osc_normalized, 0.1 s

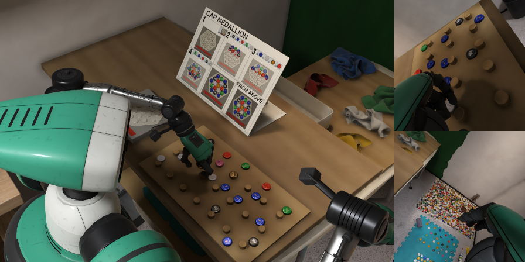R 409 -422 1225, 0 0 -100, 100 0 0, 96, tips 15 -12 123, 21 106 124, 4 106 125, -13 107 122, -28 104 102. L 427 119 896, -1 3 -100, -29 96 3, 23, tips 17 -20 107, 17 -74 108, 7 -44 74, -10 -40 66, -21 -39 59. Base. Camera -70 -586 1914, 41 58 -70, 82 -57 0

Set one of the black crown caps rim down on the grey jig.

[0.000, 0.000, 0.000, 0.000, 0.000, 0.000, -1.00, 0.000, 0.000, 0.000, 0.000, 0.000, 0.000, 0.000, 0.000, 0.000, 0.000, 0.000, 0.000, 0.000, 0.000, 0.000, -0.026, -0.137, 0.000, 0.003, 0.002, -0.007, 0.51, 0.000, 0.000, 0.000, 0.000, 0.000, 0.000, 0.000, 0.000, 0.000, 0.000, 0.000, 0.000, 0.000, 0.000, 0.000, 0.000, 0.000, 0.000]
